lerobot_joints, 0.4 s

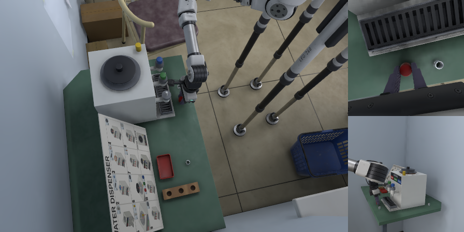R joints 45 79 -112 124 -123 79 -89, 634 111 21, 20 -3 -98, -10 -99 1, 25. Torso joints 684. Base. Camera 868 558 1121, -15 -32 -94, -95 30 5
{"j1.pos": 45.2, "j2.pos": 79.3, "j3.pos": -111.9, "j4.pos": 123.5, "j5.pos": -123.4, "j6.pos": 78.5, "j7.pos": -89.2, "grip.pos": 23, "t1.pos": 684.4, "forward.pos": 0.0, "left.pos": 0.0, "turn_left.pos": 0.0}

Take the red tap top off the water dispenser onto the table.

{"j1.pos": 45.0, "j2.pos": 78.8, "j3.pos": -112.7, "j4.pos": 122.9, "j5.pos": -124.2, "j6.pos": 78.0, "j7.pos": -89.2, "grip.pos": 33, "t1.pos": 684.4, "forward.pos": -0.1, "left.pos": -0.1, "turn_left.pos": 0.0}
